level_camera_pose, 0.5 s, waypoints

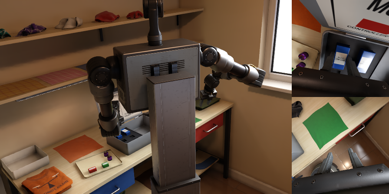R 348 762 1750, -14 90 40, 95 0 32, 46. L -255 893 1628, 0 100 0, 73 0 68, 34. Base. Camera 1746, -3 36 93, 100 7 0
R587691688486590540595500532046 L436723657500600500573500568034 B500500500

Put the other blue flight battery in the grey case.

R587690687 L436724657500600500573500568049
